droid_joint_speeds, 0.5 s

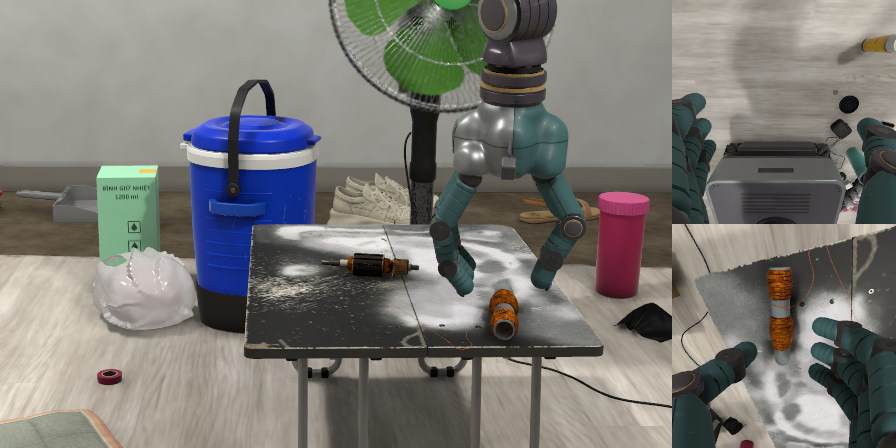R joints 94 73 15 65 -40 22 -46, 83 -917 353, -2 -8 -100, 98 -21 0, 75, tips 0 -53 232, 37 50 235, 0 51 234, -37 50 235. L joints -23 82 -17 86 -5 19 114, 651 -32 479, 0 0 -100, 0 -100 0, 202, tips 0 120 232, 37 -117 234, 0 -117 234, -37 -117 234. Torso joints 6. Camera 394 519 799, -6 -96 -26, -100 5 1

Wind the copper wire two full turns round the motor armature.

[-0.41, -0.15, -0.54, 0.14, -0.02, -0.43, 0.61, 0.63, 0.000, 0.000, 0.000, 0.000, 0.000, 0.000, 0.000, 0.000, 0.000, 0.000, 0.000, 0.000, 0.00, 0.00, 0.00, 0.00, 0.00, 0.00, 0.00, 0.00, 0.000, 0.000, 0.000, 0.000, 0.000, 0.000, 0.000, 0.000, 0.000, 0.000, 0.000, 0.000, 0.000]
